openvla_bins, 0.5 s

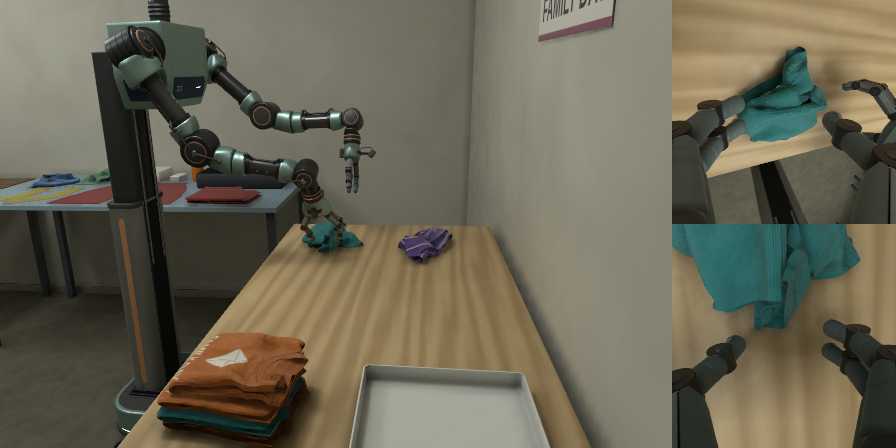R -34 38 1669, 23 79 57, 96 -10 -24, 69, tips 0 -44 145, 12 42 146, -12 42 146. L 50 -129 1807, -3 100 -7, -17 -8 -98, 69, tips 0 44 145, 12 -42 146, -12 -42 146. Base. Camera 565, -3 -96 -28

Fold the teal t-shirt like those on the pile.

130 147 144 128 128 128 140 128 128 128 128 128 128 128 128 128 128 128 128 128 128 128 141 128 128 128 128 128 128 128 128 128 128 128 128
